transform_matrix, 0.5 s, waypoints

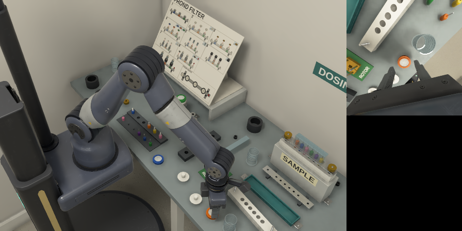R 254 -418 848, -1 0 -100, -57 -82 0, 54. Base. Camera -233 -850 1892, 43 57 -70, 79 -61 -1
matrix: 0.824 -0.566 -0.007 0.254 -0.566 -0.824 -0.001 -0.418 -0.006 0.005 -1.000 0.848; gripper: 0.054
base: 0.000 0.000 0.000

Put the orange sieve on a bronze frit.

matrix: 0.824 -0.566 -0.008 0.254 -0.566 -0.824 0.000 -0.417 -0.007 0.004 -1.000 0.817
